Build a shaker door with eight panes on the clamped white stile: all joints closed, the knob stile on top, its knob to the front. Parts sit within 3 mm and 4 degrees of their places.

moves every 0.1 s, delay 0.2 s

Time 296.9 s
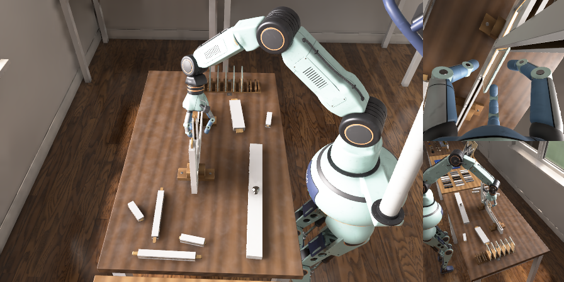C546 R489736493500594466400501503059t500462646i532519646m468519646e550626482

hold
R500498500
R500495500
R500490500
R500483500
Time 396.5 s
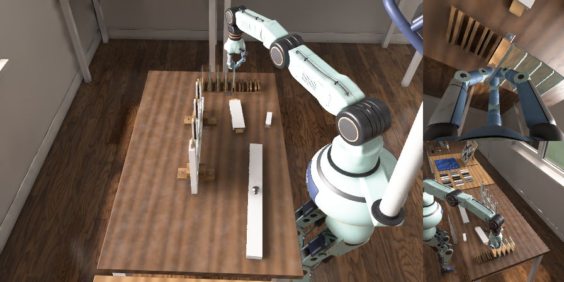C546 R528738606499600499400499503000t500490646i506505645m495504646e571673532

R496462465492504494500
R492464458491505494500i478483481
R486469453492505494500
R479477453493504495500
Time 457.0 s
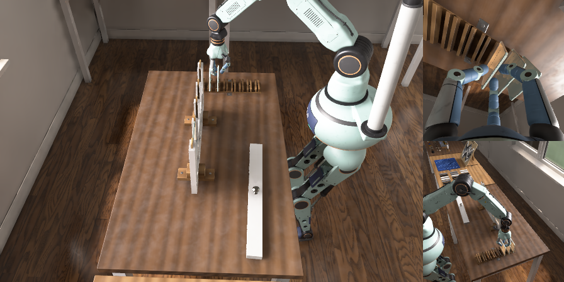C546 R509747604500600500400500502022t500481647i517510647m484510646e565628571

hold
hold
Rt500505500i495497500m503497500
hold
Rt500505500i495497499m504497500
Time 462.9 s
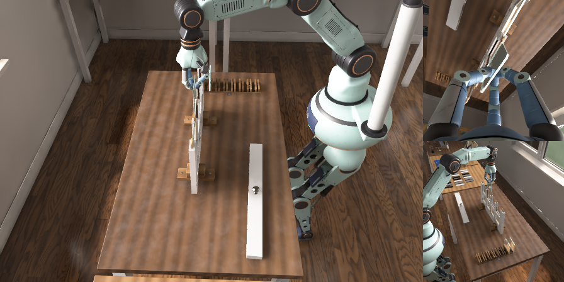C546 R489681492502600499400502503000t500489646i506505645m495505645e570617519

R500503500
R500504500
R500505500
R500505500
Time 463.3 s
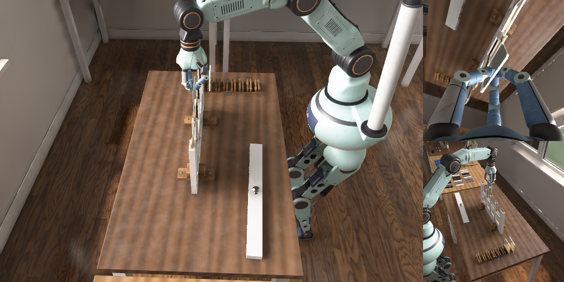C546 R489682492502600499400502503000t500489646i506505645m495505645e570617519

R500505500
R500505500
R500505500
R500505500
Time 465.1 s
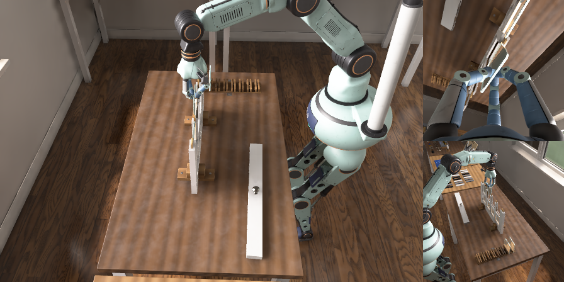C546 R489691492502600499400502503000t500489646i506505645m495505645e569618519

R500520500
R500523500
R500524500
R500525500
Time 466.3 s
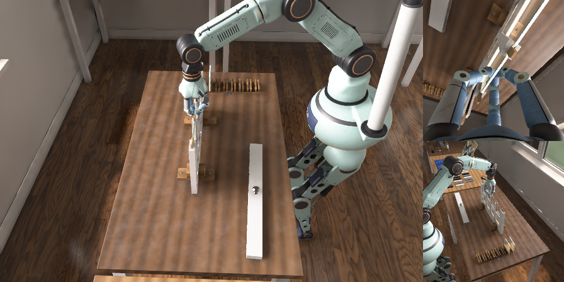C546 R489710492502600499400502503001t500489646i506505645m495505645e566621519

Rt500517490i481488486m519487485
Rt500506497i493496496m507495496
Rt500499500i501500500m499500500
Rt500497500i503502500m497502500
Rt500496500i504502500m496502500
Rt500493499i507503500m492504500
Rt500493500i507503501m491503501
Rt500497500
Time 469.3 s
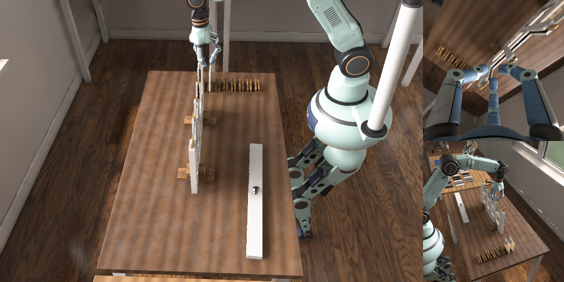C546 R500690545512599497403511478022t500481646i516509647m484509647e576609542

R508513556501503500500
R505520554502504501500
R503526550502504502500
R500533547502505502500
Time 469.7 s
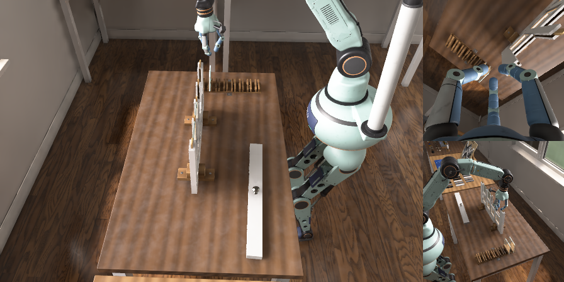C546 R503694569512599498402512481022t500481646i516509647m484509647e576611552

R498538544502506503500
R496542539502506504500
R496545535502506504500
R496548530502506504500
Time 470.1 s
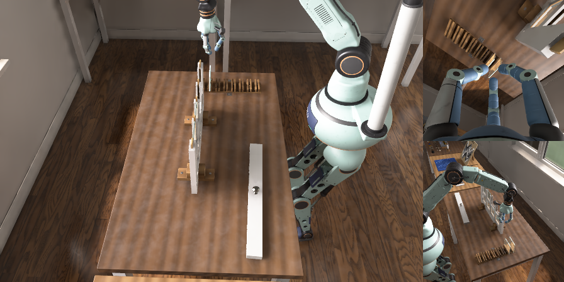C546 R502709589508600499401508490022t500481646i516509647m484509647e571617561

R495549525501507505500
R496544517500506504500
R498538511500504503500
R499528505501502502500
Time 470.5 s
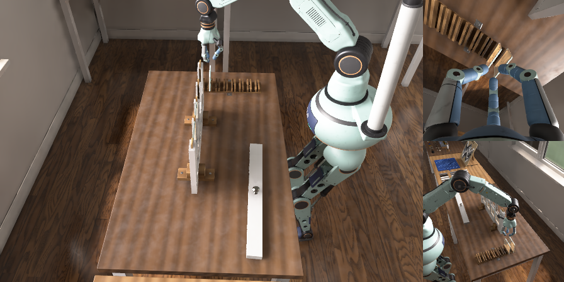C546 R500730602503600500400503499022t500481646i516509647m484509647e565627569

R500518502
R500509500500501501500
hold
hold
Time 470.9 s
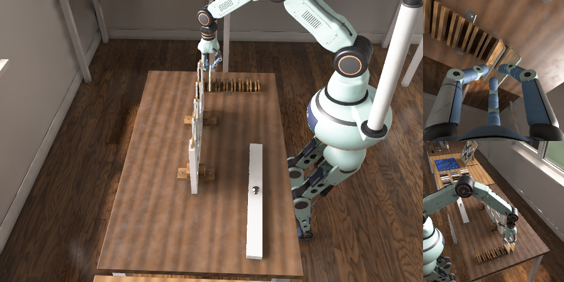C546 R500741604501600500400501502022t500481646i516509647m484509647e563631571

hold
hold
R500500500
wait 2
R500506499
R501511499
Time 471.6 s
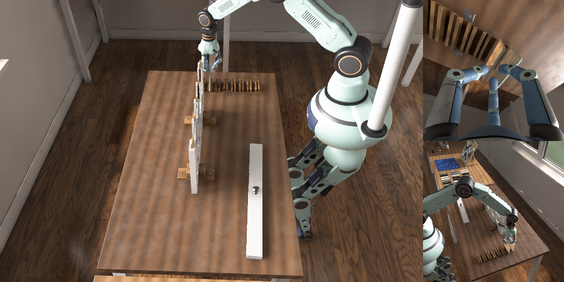C546 R499741604500600500400500503022t500481646i516509647m484509647e563631571

R501513499
R500512500
R500511500
R500507500
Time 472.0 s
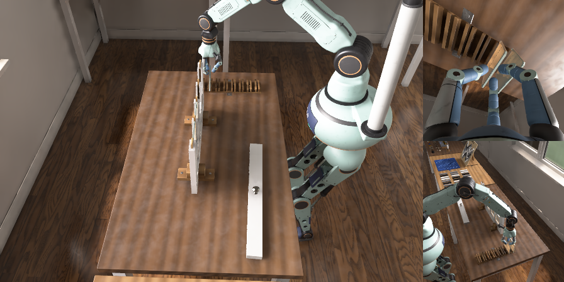C546 R500746604500600500400500503022t500481646i516509647m484509647e561633571

R500503500
hold
hold
hold
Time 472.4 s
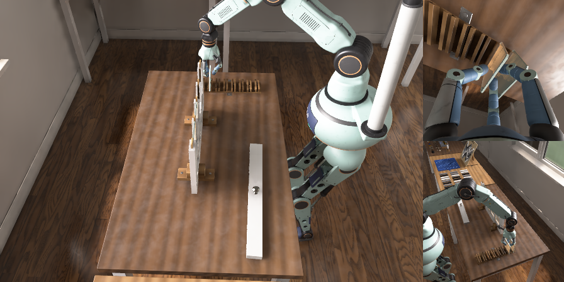C546 R500748604500600500400500503022t500481646i516509647m484509647e561634572

Rt500504501i495497500m505497500
hold
Rt500505500i495497499
Rt500506500i494497500m505497500
Rt500506500i495497500m505497500
Rt500503500i495497500m505497500
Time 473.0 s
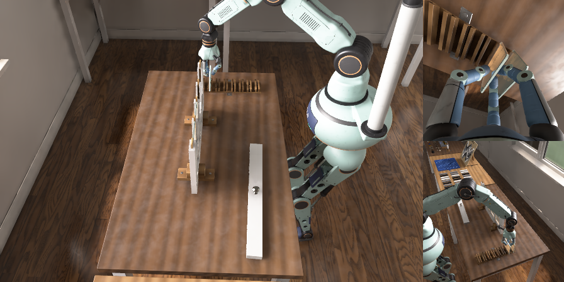C546 R500748604500600500400500503011t500485647i511506647m488507647e561634572

Rt500500499i500499499m506496499
Rt500506497i493496496m506496496
Rt500516492i483490489m515490489
Rt500524486i475485480m523486480
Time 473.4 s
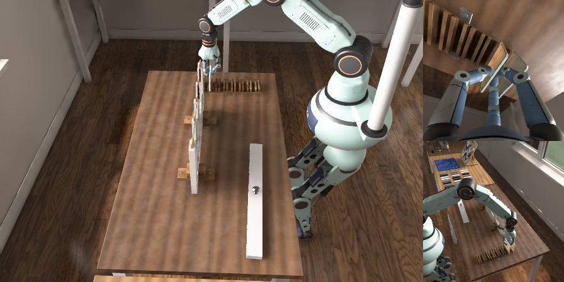C546 R500748604500600500400500503005t500487648i509505647m493505648e561634572

Rt500525485i473483477m527483477
hold
hold
R499490500
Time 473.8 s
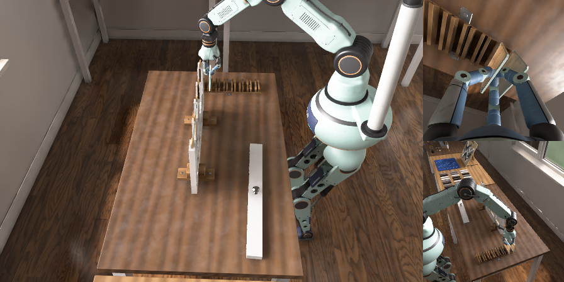C546 R500748604500600500400500503000t500490646i505505646m495505646e561634572

R499480500
R500473500500499500500
R500469498500499499500
R498463494501500497500
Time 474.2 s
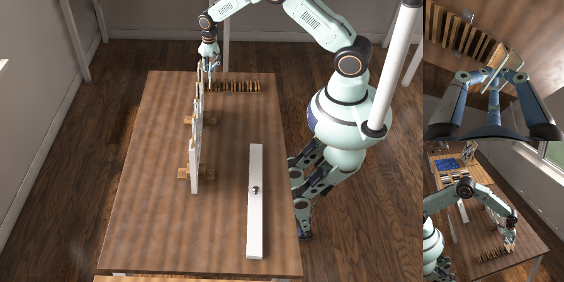C546 R500741604500600500400500502000t500490646i505505646m495505646e563631570

R496458489502500496500
R490453482503504498500
R484452477504509501500
R478455473503513504500
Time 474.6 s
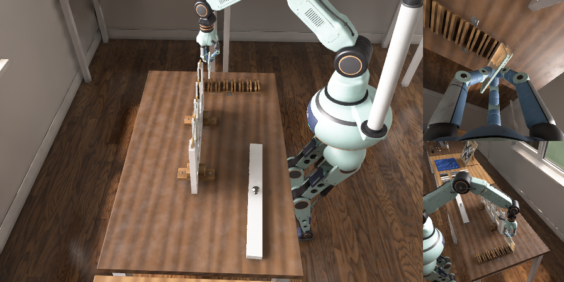C546 R497723599503600503400503505000t500490646i505505646m495505646e566624565

R474459470502515507500
R473463467501513508500
R474464463500510509500
R478466459499504508500
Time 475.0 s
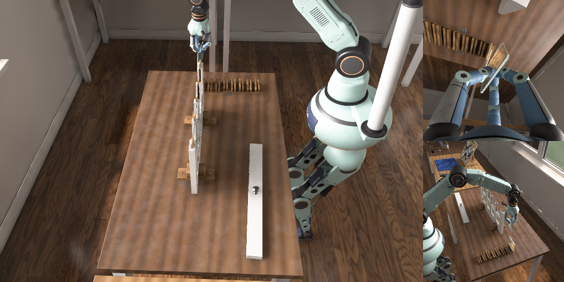C546 R487705586495600507403494524000t500490646i505505646m495505646e569618557

R483468455499498506500
R489470452499493503500
R494472449500489502500
R498474448499488501500
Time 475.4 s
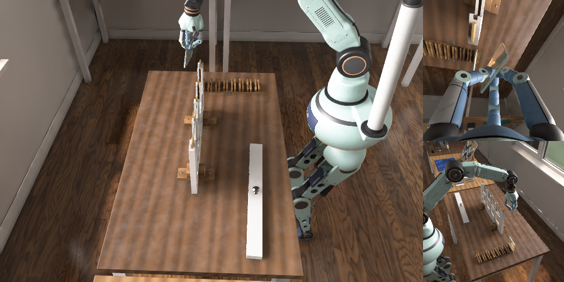C546 R479691567487599505404486524000t500490646i505505646m495505646e571614548

R503476448498489499500
R507478448498490497500
R510480447498492496500
R513484447497494495500
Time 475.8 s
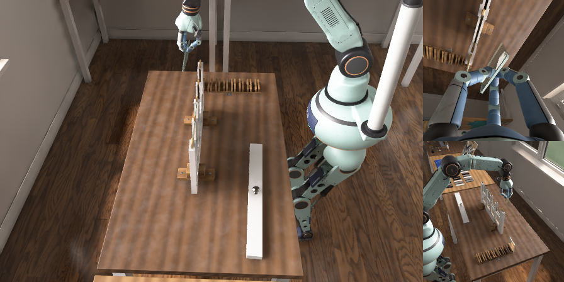C546 R481680544487599502401487508000t500490646i505505646m495505646e575610540

R516489449497495493500
R515498457499498492500
R512507466500500491500
R507513481500500494500
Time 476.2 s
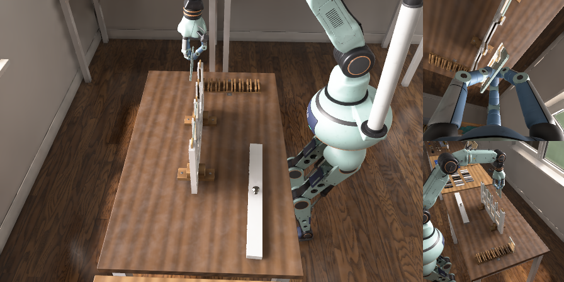C546 R488676520498600499400498501000t500490646i505505646m495505646e575610533

R502515495
R501510500
hold
hold
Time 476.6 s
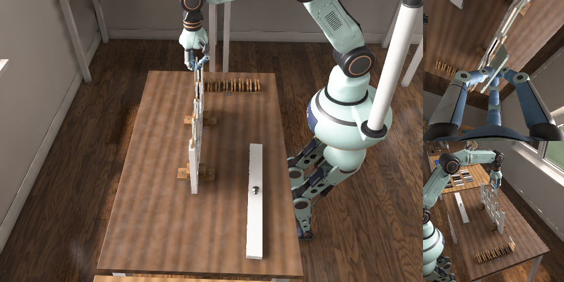C546 R490681517502600499400502501000t500490646i505505646m495505646e574612530

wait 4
R500500500
R500502501
R500504501
R500504500
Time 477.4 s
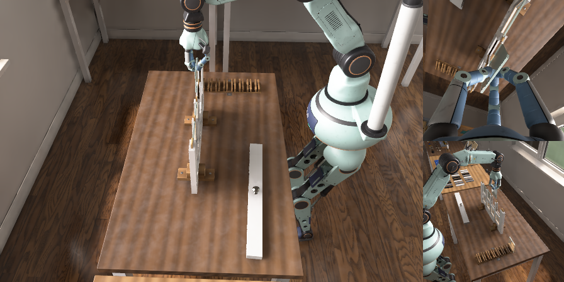C546 R490681517501600499400501501000t500490646i505505646m495505646e574612531

R500504500
R500505500499501500500
R500505500
R500505500500500500500
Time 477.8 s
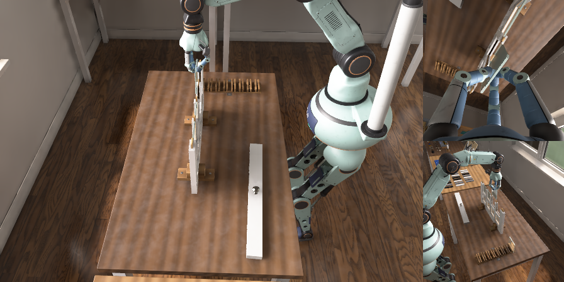C546 R490683517502600499400502502000t500490646i505505646m495505646e573612531

R501505500
R501505500
R500505500
R500505500
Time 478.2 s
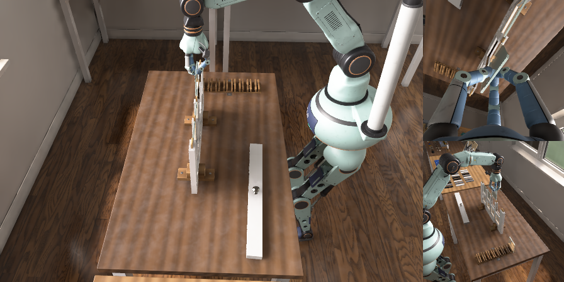C546 R490685517502600499400502502000t500490646i505505646m495505646e573612531

R500505500
R500505500
R500506500
R500505500
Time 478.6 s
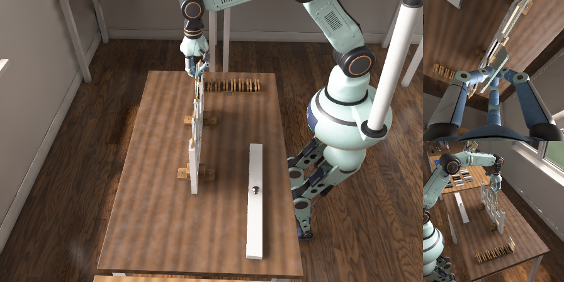C546 R490688517501600499400502502000t500490646i505505646m495505646e573612531

R500505500
R500505500
R500504500
hold
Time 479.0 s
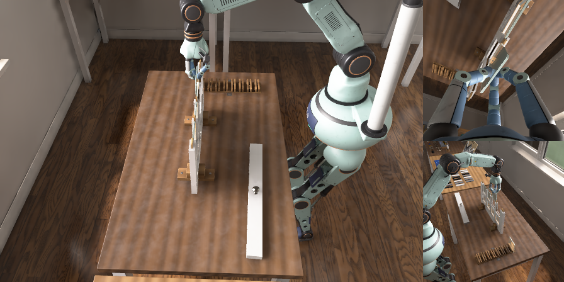C546 R490690517502600499400502502000t500490646i505505646m495505646e573612531

hold
hold
R500507500
R500515500
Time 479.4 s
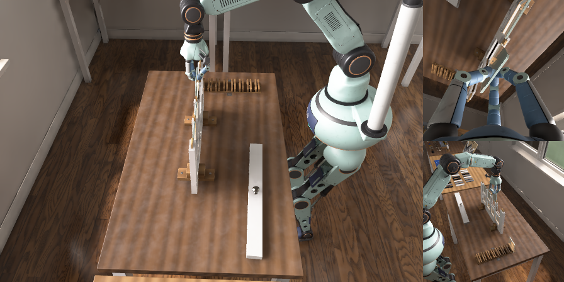C546 R490691517501600499400501502000t500490646i505505646m495505646e572612531

R500521500
R500523500
R500524500
R500524500
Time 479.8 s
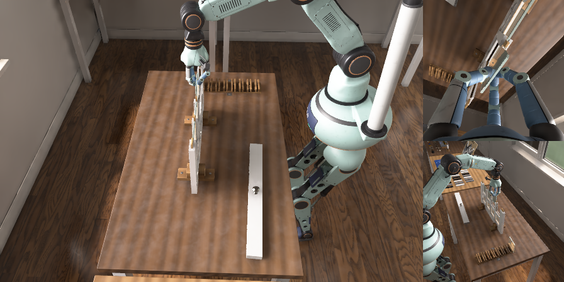C546 R490700517502600499400502502000t500490646i505505646m495505646e571614530

R501520500
R501515500
R500510500
R500507500
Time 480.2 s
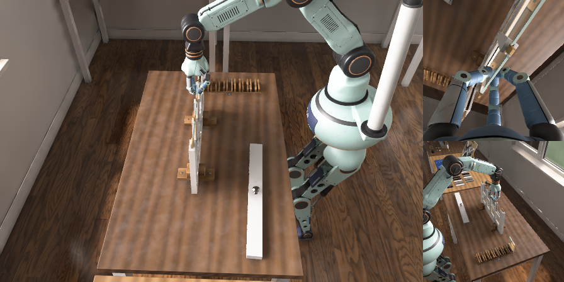C546 R490708517502600499400502502000t500490646i505505646m495505646e569616530

R500504500
hold
hold
Rt500518489i480487484m520487484
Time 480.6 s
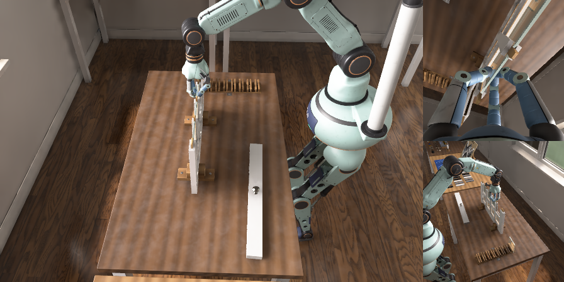C546 R490710517501600499400502502000t500490646i505505646m495505646e568616530

Rt500506497i493495496m507495496
Rt500499500i501500500m499500500
Rt500497500i503502500m497502500
Rt500496500i504502500m496502500
Rt500492499i508504500m492504500
Ri508503500m492503500
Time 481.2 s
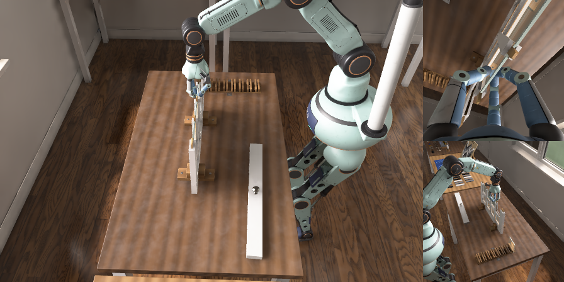C546 R490710517502600499400502502007t500486647i508507646m492506646e568616530

Rt500497500
hold
Ri502500501
hold
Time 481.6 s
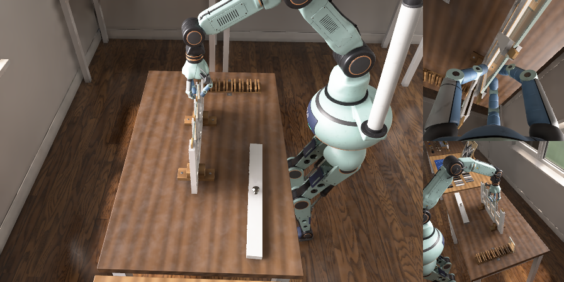C546 R490710517502600499400502502022t500481647i516509646m484509646e568616530

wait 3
R500499500
R500495500
R500491500
R500485500
R499479501
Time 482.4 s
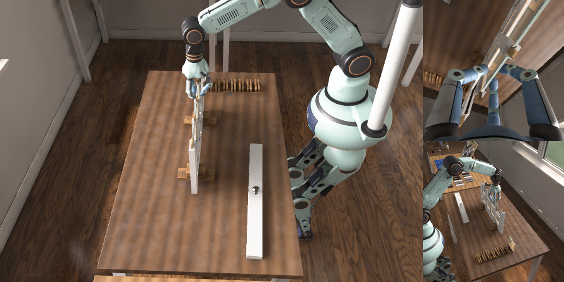C546 R490708517502600499400502502022t500481647i517509647m484509646e569616530

R499473507499499500500
R499471516498499501500
R497472532498501501500
R497476545498503501500
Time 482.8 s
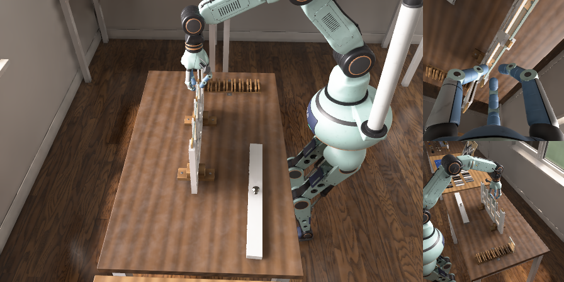C546 R489697520501600497400501501022t500481647i517509647m484509646e572613532

R496482553499505501500
R497488556500506501500
R498494557501506501500
R499499557501506501500
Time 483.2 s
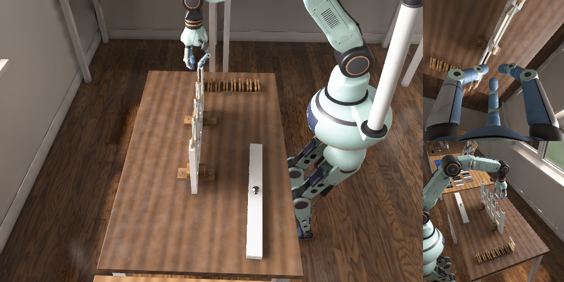C546 R488689542499600495400499508022t500481647i517509647m484509646e573612541

R500505557501505501500
R500513556502504501500
R501523552502503500500
R502530548
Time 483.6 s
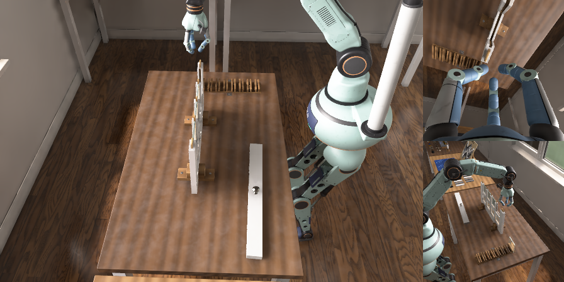C546 R487691567497600496401498515022t500481647i517509647m484509646e572614551

R503537544502500499500
R504541540502498498500
R504543537502497499500
R504545535502496499500
